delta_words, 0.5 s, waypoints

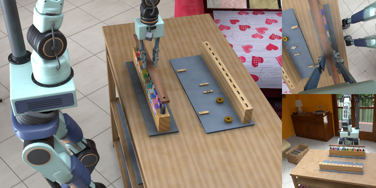R 20 1005 1417, 0 100 0, -97 0 -24, 27. Base. Camera 1169, -1 63 77, 100 1 0

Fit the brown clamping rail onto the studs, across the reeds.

R down 8 cw 1 close 27
